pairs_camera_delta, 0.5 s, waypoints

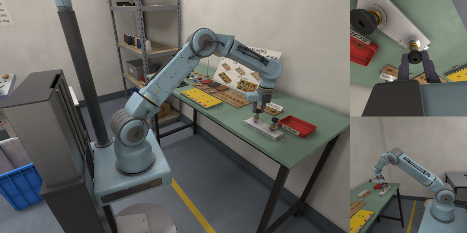R 406 -30 892, 3 86 51, -100 -2 9, 24. Base. Camera 1386, -3 -86 -52

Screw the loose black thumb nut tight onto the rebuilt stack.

position x=-8 y=+6 z=-8 rotation rx=+1.9 ry=+55.2 rz=+32.8 grip=-6 | base forward=+0 left=+0 turn_left=+0.0
